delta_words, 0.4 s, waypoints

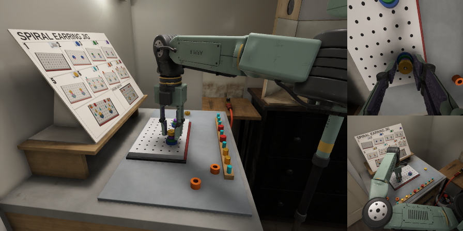R -10 271 535, 0 100 0, 93 0 -36, 34. Base. Camera 345, 0 38 92, 100 1 0

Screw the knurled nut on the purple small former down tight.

R down 1 ccw 1 close 34 B500500500
